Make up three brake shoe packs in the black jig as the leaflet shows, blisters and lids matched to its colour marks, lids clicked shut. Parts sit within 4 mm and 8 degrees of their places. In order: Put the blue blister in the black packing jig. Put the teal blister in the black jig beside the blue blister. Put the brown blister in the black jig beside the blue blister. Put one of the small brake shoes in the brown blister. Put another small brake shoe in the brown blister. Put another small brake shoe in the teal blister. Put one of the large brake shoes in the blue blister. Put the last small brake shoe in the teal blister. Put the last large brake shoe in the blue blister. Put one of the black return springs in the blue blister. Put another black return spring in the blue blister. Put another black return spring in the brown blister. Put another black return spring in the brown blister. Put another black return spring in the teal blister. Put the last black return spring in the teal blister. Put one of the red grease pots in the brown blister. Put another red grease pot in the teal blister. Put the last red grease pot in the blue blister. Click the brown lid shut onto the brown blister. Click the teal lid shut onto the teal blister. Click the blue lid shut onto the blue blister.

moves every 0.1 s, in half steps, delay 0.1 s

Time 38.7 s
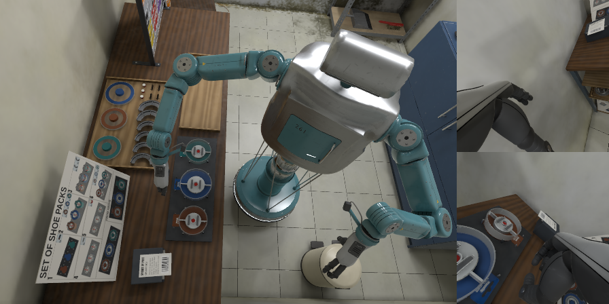C565 R461769337501600500493500400009t517529606i518563608m506543574e483697424 L607726264500600500553500585096t515512623i521394624m504394625e687709288

R442516607501510502500t500502500i499500500m500501500
R446520606501510502500t500502500i500499499
R448524608500510500500i500501500m500500501
R450526608500510500500
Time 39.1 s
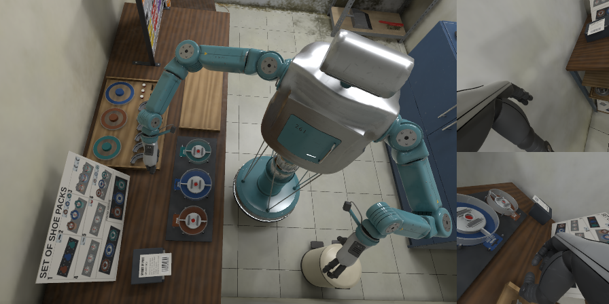C565 R448773359501600500486500401008t518530606i518562608m506544574e485694436 L607726264500600500553500585096t515512623i521394624m504394625e687709288

R454526606501508502500
R457524598501508502500
R469518573500506500500
R480512546500504500500
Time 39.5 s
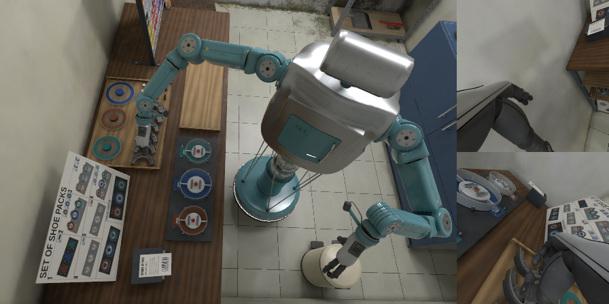C565 R436778384500600500479500402007t518531606i518563608m506543575e487693443 L607726264500600500553500585096t515512623i521394624m504394625e687709288

R491506520
R498502507
hold
hold
R500510503
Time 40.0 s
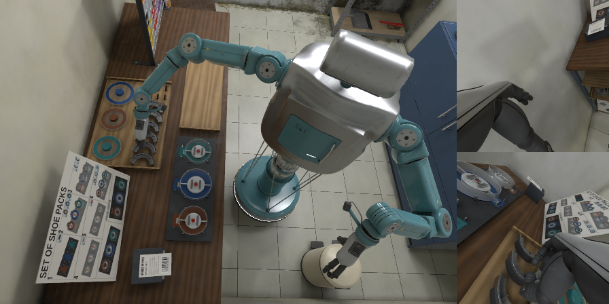C565 R435779388500600500478500403007t518531606i518563608m506543575e487693444 L607726264500600500553500585096t515512623i521394624m504394625e687709288

R499520506500502500500
R499532506e497514487
R501538504500502500500
R498532501
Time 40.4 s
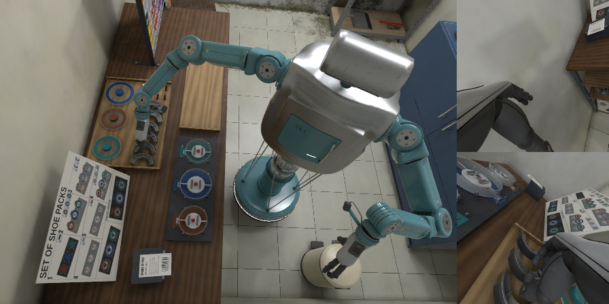C565 R435784389501600500477500403007t518531606i518563608m506543575e487695442 L607726264500600500553500585096t515512623i521394624m504394625e687709288

R501526502
R501514502
hold
hold
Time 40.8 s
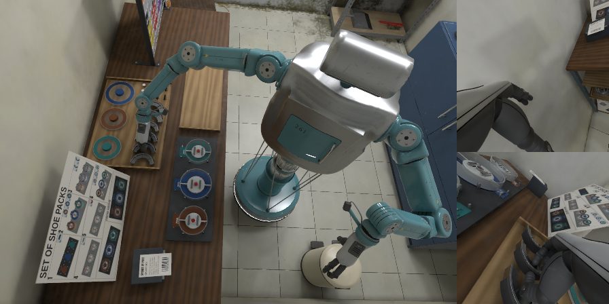C565 R434789389500600500476500403007t518531606i518563607m506543575e487698440 L607726264500600500553500585096t515512623i521394624m504394625e687709288

Rt500502501i500498501
Rt500505501i500496501
hold
Ri500495500
Rt500499499i501495500
